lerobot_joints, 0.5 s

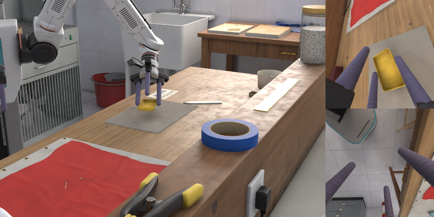R joints 124 22 76 114 91 93 -123, 433 33 103, 0 0 -100, 0 100 0, 116. L joints 156 18 -70 123 103 -83 29, 395 580 75, 74 -24 -64, -57 -73 -38, 71. Torso joints 585. Camera 1926 205 590, -91 25 -33, 27 96 -1
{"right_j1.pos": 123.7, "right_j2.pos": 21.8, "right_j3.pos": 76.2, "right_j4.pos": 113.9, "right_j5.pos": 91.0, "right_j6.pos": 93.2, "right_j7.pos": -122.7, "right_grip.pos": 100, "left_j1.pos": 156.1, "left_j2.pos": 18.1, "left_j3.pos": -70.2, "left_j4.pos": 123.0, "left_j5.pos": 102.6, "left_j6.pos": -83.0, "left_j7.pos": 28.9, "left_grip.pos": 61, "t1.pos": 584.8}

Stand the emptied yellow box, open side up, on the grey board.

{"right_j1.pos": 123.7, "right_j2.pos": 21.8, "right_j3.pos": 76.2, "right_j4.pos": 114.0, "right_j5.pos": 90.9, "right_j6.pos": 93.2, "right_j7.pos": -122.7, "right_grip.pos": 100, "left_j1.pos": 154.0, "left_j2.pos": 24.1, "left_j3.pos": -71.4, "left_j4.pos": 121.8, "left_j5.pos": 103.7, "left_j6.pos": -83.1, "left_j7.pos": 23.1, "left_grip.pos": 59, "t1.pos": 585.5}
